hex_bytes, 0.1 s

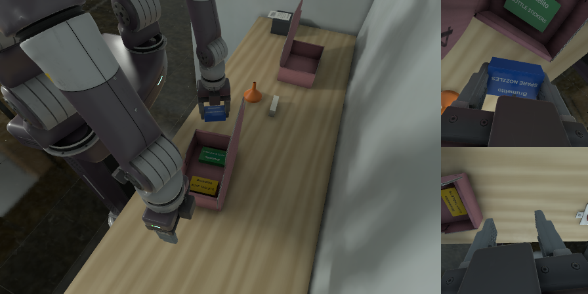R -90 504 184, 0 100 0, -24 0 -97, 59. L -17 582 575, 2 100 1, -100 2 -9, 69. Base. Camera 714, 0 80 60, 100 0 0

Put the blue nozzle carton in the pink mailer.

8008008008008008005F792883C8047F97FA89A493800800800
